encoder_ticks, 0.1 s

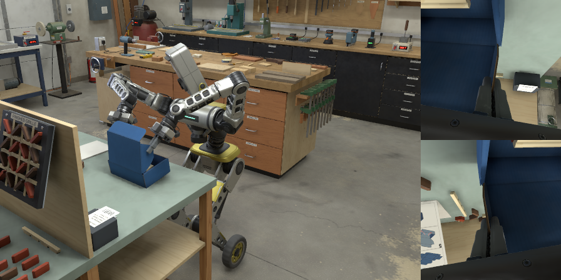R joints 130 42 -112 113 -101 58 63, 519 -118 976, 70 18 -69, -25 97 0, 2. L joints 155 24 -146 112 -82 29 61, 522 117 975, 69 -20 -69, 28 96 1, 2. Torso joints 234. Base. Camera 1608 1257 1650, -74 -56 -37, -60 80 1
3530,2521,772,3331,900,2713,2766,2,3815,2320,381,3322,1118,2373,2741,2,234,0,0,2048

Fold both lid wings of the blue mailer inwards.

3507,2402,794,3289,872,2872,3004,0,3790,2210,429,3287,1090,2524,3009,0,234,0,0,2048
